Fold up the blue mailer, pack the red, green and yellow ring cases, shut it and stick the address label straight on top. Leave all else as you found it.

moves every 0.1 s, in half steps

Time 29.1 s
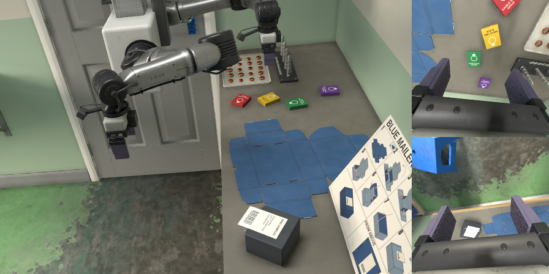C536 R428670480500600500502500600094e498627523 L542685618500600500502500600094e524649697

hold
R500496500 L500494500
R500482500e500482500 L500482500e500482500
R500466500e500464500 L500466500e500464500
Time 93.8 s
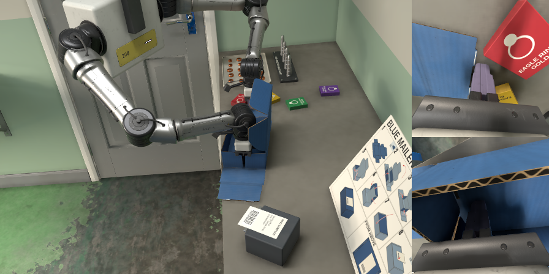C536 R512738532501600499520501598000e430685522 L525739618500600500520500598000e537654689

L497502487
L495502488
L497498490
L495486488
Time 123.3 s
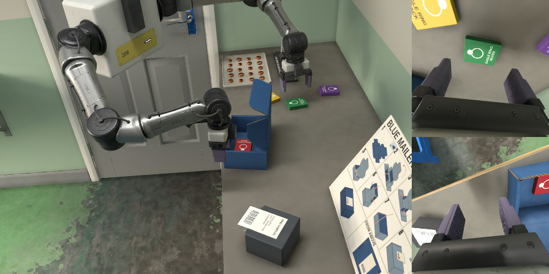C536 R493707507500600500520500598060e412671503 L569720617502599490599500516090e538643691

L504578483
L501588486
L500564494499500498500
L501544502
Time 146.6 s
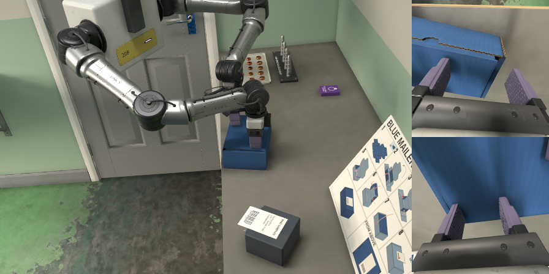C536 R522719536499600500519500598060e441673526 L509718571510599492519506598094e534643646

R487468482 L500530500
R468466446 L500516500
R452470418
R444474409
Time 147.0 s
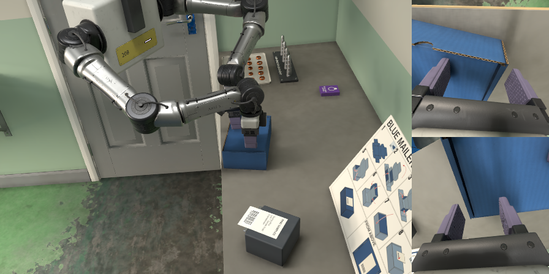C536 R516713527499600500519500598060e435671519 L509721571509599491519507598094e534646646

R444474412 L500500500
R444472412 L500492500e500488497
R453480422495494497467e447482453 L499482498e497482497
R470492436482486491500e455488465 L499474498e502480496
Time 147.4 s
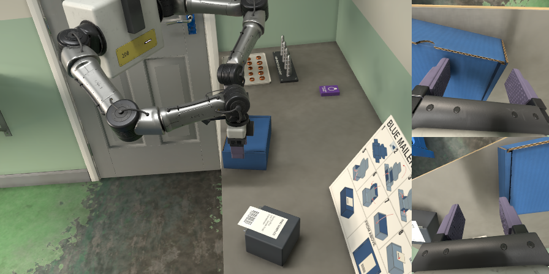C536 R505708509500600499518501598060e424669508 L509720571509599491519507598094e534644646

R481502450474480488500e460494474 L503458500504500502460
R485506458471480488500 L510436499507500505460
R487506456471480488500 L523426491506500508460
R485504455471478488500 L544434478508500509460
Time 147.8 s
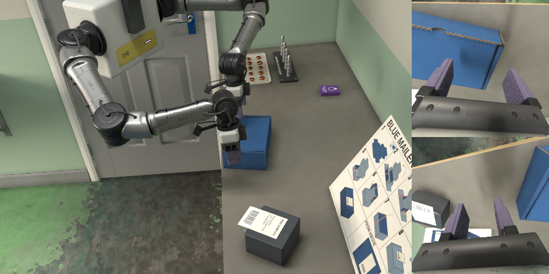C536 R502708500511598481505519598040e416668503 L511708570506600494519505598080e534638646

R485504455471478488500 L561446470509500508460
R487504456471480488500 L568454466509500508466
R487504456471480488500 L555468472506500508500
R487504456470478486500 L530484485
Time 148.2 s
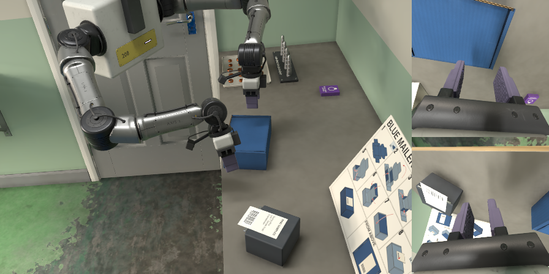C536 R499709490523590464493539592027e407668499 L524699564500600500519500598047e533635644

R487504456470478486500
R485504458471478488500
R485502458471480488500
R487500456471480488500
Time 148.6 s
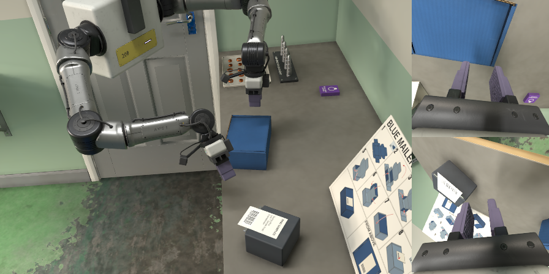C536 R496710481538579451484558580027e398669497 L524698564500600500519500598037e533635643

R487500456471478488500
R486502459470478486500
R486502459470478486500e457500492
R488502461471478488500 Le499490498
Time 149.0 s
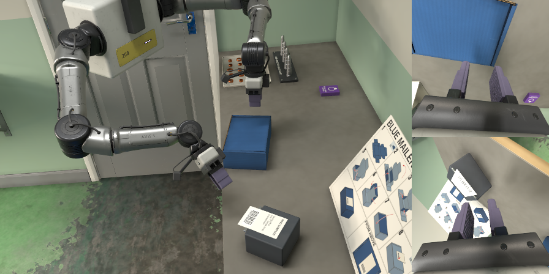C536 R494710473553563443479575563027e389669495 L524698564500600500519500598037e533635643

R491504458471480488500
R494508458471480488500
R499514462471478488500
R504516465470478486500
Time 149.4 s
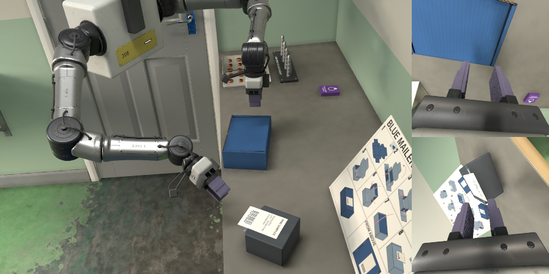C536 R493711464566546441478588543027e383671495 L524698564500600500519500598037e533634643

R512522471470478486500
R522524479471478488500 L500500500
R527526485471478488500
R528526487471480485500
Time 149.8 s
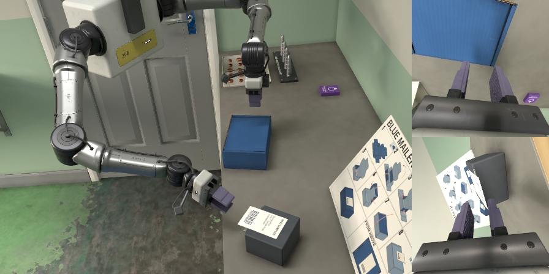C536 R497716459579527445481596520027e383679498 L524698564500600500519500598037e533634643

R521524490478484490500
hold
R502502499496498498500
hold
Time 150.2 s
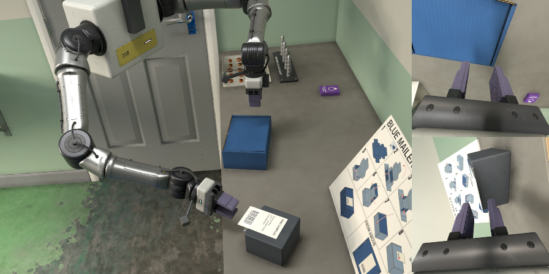C536 R499719458584518449485598509027e385687502 L524698564500600500519500598037e533634643

hold
hold
hold
hold
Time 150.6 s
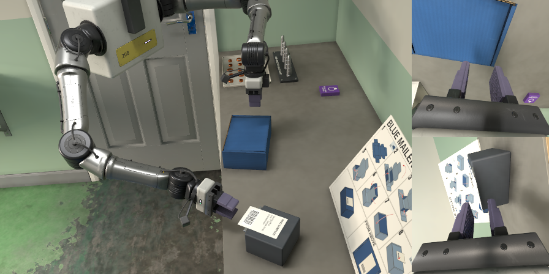C536 R499719458584518449485598509027e385687503 L524698564500600500519500598037e533634643

R501500502
L502500499
hold
hold
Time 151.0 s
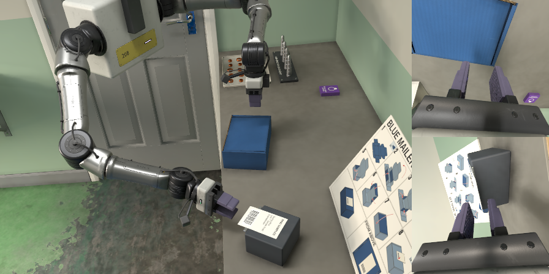C536 R499719459584518448485598509027e385687503 L525698564500600500519500598037e533634643

hold
R523504483
R545508467
R548506467500502497500
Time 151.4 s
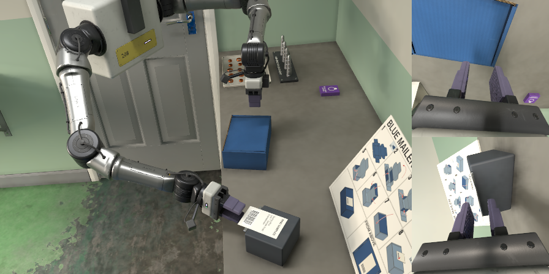C536 R505720454584518449485598509027e391688504 L524698564500600500519500598037e533634643

R533504480
R514506491
hold
hold
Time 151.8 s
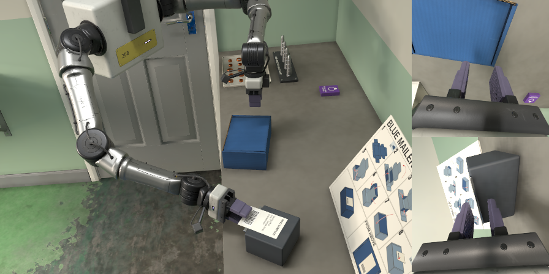C536 R508721453584517448486599509027e397690507 L524698564500600500519500598037e533634643

R500498500500500500474 L500498500
hold
hold
hold
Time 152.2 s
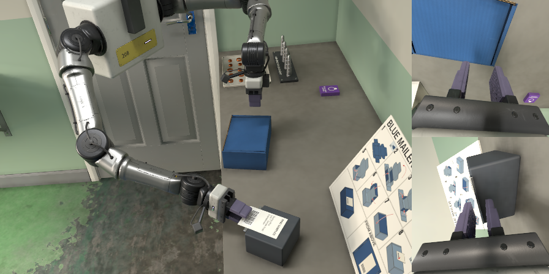C536 R508721453584517448486599509016e397690507 L524698564500600500519500598037e533634643

hold
hold
hold
hold
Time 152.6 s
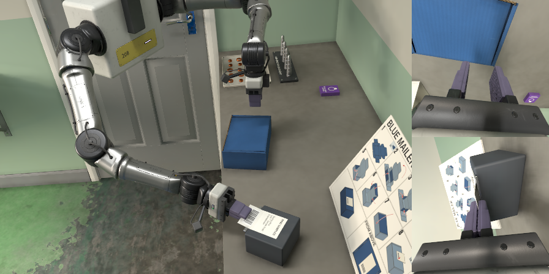C536 R508719453584515448487599508000e396690507 L525698563500600500519500598037e533634643

hold
R500500500 L499500498
R498484501 L497500497
R490454506 L497500497
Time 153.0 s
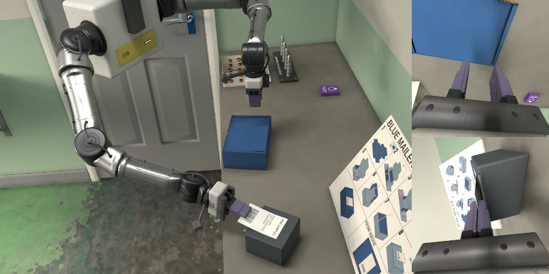C536 R508717453584516448486599509000e396688506 L524698563500600500519500598037e533634643

R481430518501498502500e460430453 L499500496
R484434550501494502500 L498500494
R494450586501490502500 L496500493
R503468612500488500500 L499502496
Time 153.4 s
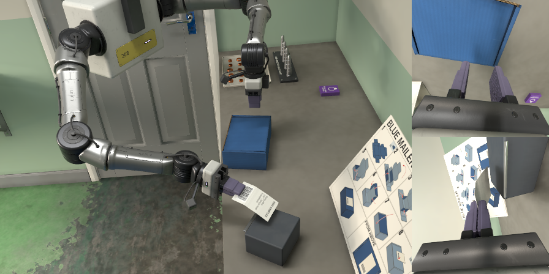C536 R505705465586517452485598509000e388677498 L524698562500600500519500598037e532634642

R503476618500488500500 L499502498502500499500
R504484617500486500500 L499500496
R503490615500486500500 L498498494
R504498620500486500500e503508503 L499500496
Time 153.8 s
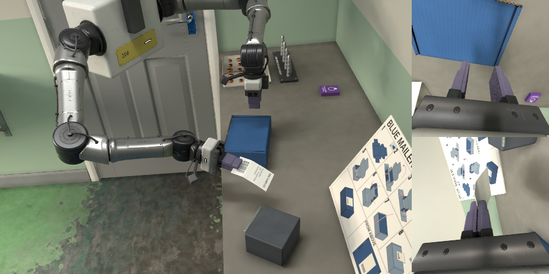C536 R505702489590518459484598507000e385677497 L524698561500600501519499598037e532634640

R504500620500486500500e510510505 L500500497
R503498618499486498500e514514507 L499500496
R503498615499488498500 L499500493
R503500618500488500500 L498500494
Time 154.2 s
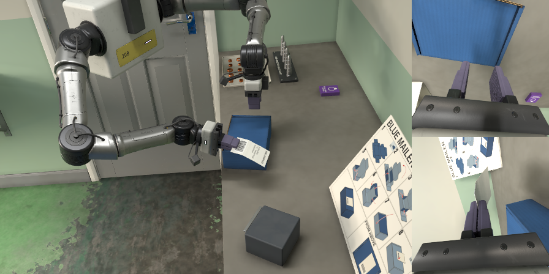C536 R506702513593517467484599505000e387680499 L523698560500600501519499598037e531634639

R503500618500486500500 L499500496
R503500615500486500500 L499500496
R502504614500488500500e534524521 L498500494
R502516608502488499500e535528526 L498500494
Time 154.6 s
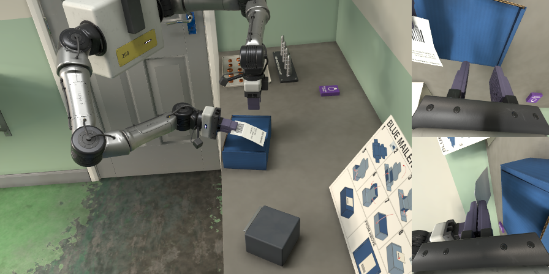C536 R506702537595517476483598504000e393685503 L523698559500600501519499598037e531634638

R502526592502488499500
R502524556500492500500
L499500498
hold
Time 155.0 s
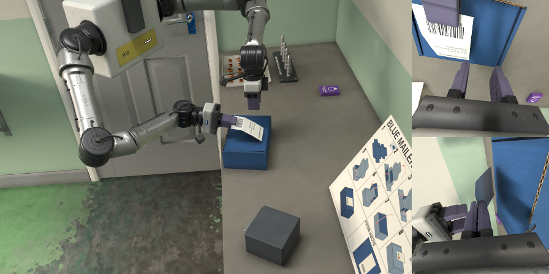C536 R506706547597517480483599503000e397689507 L523698559500600501519499598037e531634638

hold
hold
hold
R500500500 L501500502
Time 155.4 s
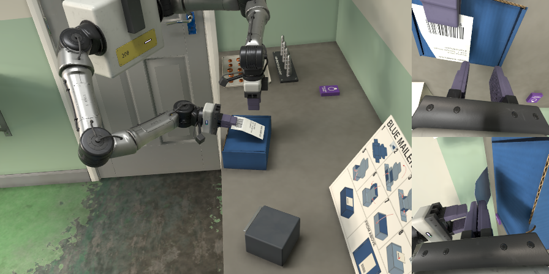C536 R506706546597517480483599503000e397689507 L523698559500600501519499598037e531634638

L501500502
hold
hold
hold
R500516500 L500518472
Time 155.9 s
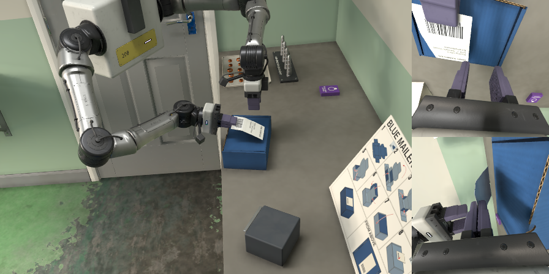C536 R506706546597517480483599503000e397689507 L523698558500600501519499598037e531634638

R503532500 L501536442
R496540501 L499550428
R488536502500498500500 L500554435
R487532503 L501568457
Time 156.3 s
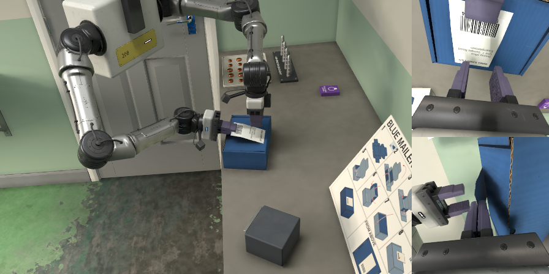C536 R505714547597517481483599503000e395693509 L523709545500600501519499598037e524642626

R490528503 L500576479
R494516502 L502568493
R498506501500500500514 L502550499
L500526500
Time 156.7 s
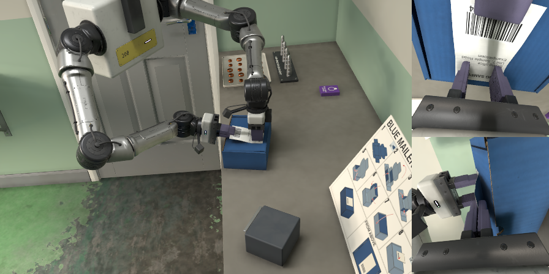C536 R504716547597517481483599503001e393695510 L524720544500600500519500598036e521651622

hold
hold
hold
L497512500
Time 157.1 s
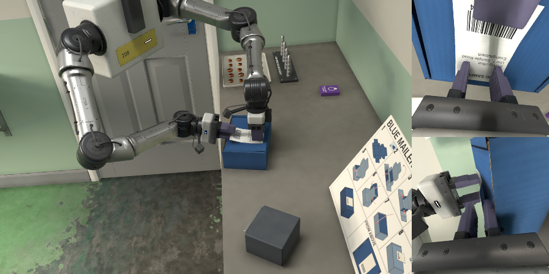C536 R504716547597517481483599503014e393695510 L524720544501600500519500598036e521651622

R492500499
R457498508
R417496513e442496484 L497510500e497498497
R400488496e420480473 L497496500
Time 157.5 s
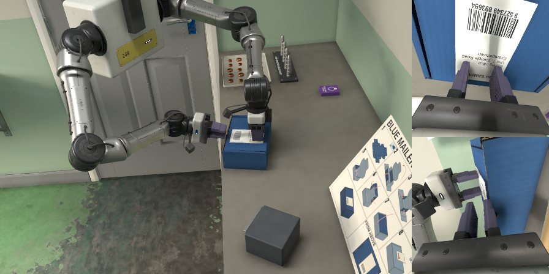C536 R494716549597517481483599503014e387695508 L524720544501600500519500598036e521650622

R406478467e413464469 L491482502
R426468440 L464480507
R441466427 L439492512
R453466417 L448516510
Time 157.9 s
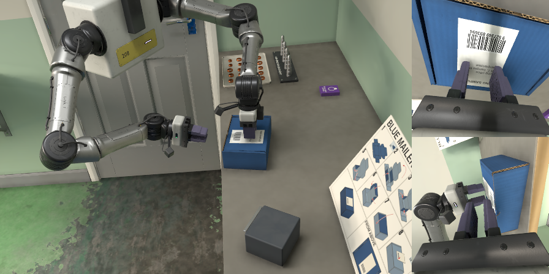C536 R479709536597517481483599503014e370686501 L516718545500600500519500598037e522648623

R458468413 L478530505
R463464410 L498526501
R469466416e443438485 L503510500
R479478444 L503496500
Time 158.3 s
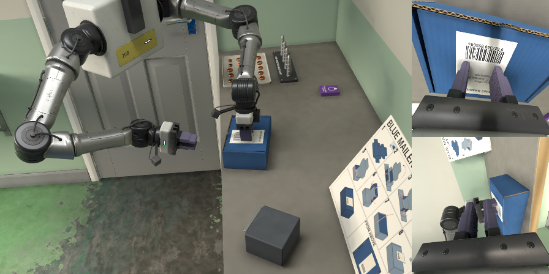C536 R472703519597517481483599503014e356673497 L514720545501600500519500598036e522649623

L496482501
L467480507
L441492513e501482502
L449516511
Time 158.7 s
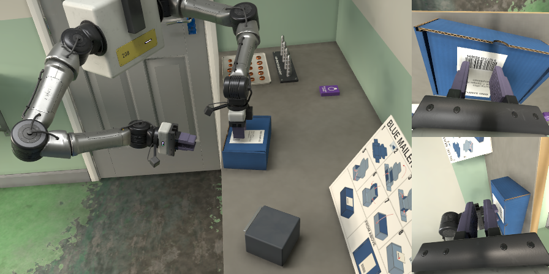C536 R472702518597517481483599503014e354671497 L507718547500600500519500598037e522647623

L477530504
L497528503
R501500502500500500540 L501510502
R499502498500500500540 L501504502
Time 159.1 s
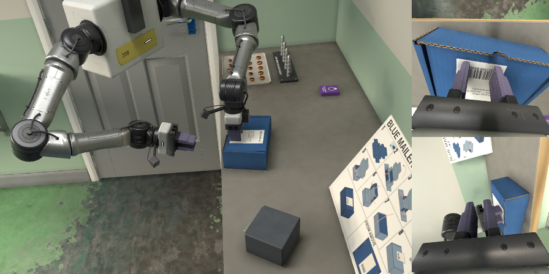C536 R472702518597517481483599503014e354671497 L505721547501600500519500598036e522648622

R497502500500500500540 L501494502501500502540
R500500500500502500540 L501482502501500502540
R501498502500500500540 L501464502500500500540
R501498502500500500540 L498440513500500500540
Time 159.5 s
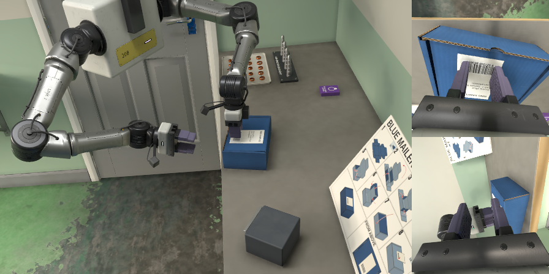C536 R471702518597517481483599503040e354671497 L505716547500600500519500598042e522646623

R500500500500500500540 L490420529500500500540
R500500500500500500540e500502500 L480426556500500500540e532442547
R500502500500500500540 L472446581500500500539e535450560
L466460597e535458570
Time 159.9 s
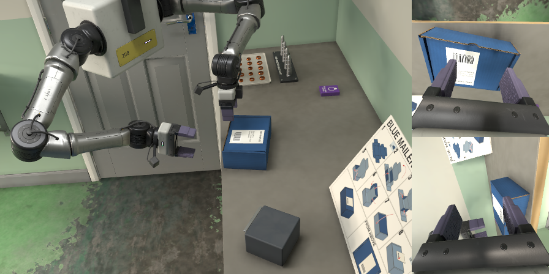C536 R471702518597517481483599503075e354671497 L501702560501600500519500598078e528636632

L465462598
L463464599
L465466592
L478478561
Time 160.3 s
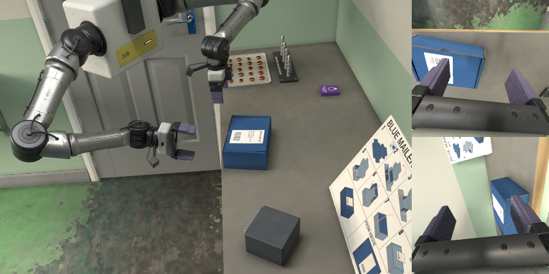C536 R471703518597517481483599503094e354671497 L494695579501600500519500598094e534629646

hold
hold
hold
hold
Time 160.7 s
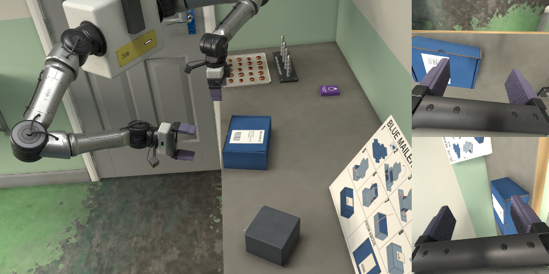C536 R471703518597517481483599503094e354671497 L493694580500600500519500598094e534629648

hold
hold
R501500502
hold
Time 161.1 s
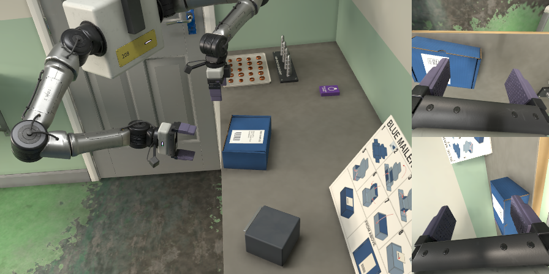C536 R471703518597517481483599503094e354671497 L493695580500600500519500598094e534629648

hold
hold
hold
hold
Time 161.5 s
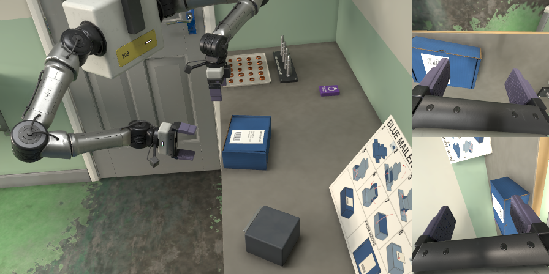C536 R471703518597517481483599503094e354672497 L493695580500600500519500598094e534629648

hold
hold
hold
hold
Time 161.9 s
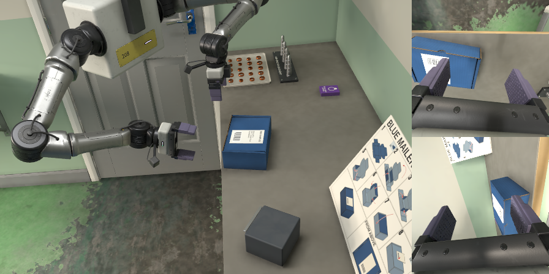C536 R471703518597517481483599503094e354672497 L493695580500600500519500598094e534629648

done
